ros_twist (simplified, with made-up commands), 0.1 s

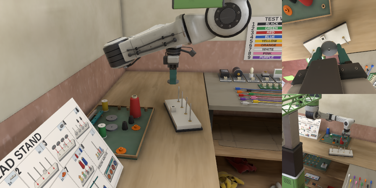R 502 -359 182, 0 0 -100, 3 -100 0, 53. Base. Camera 426 711 548, 20 -90 -38, -98 -20 -4

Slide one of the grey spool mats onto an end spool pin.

twist: {linear: {x: -0.059, y: -0.093, z: 0.012}, angular: {x: 0.00, y: 0.00, z: 0.00}}
gripper: {position: 0.043}
cmd_vel: {linear: {x: 0.000, y: 0.000}, angular: {z: 0.00}}
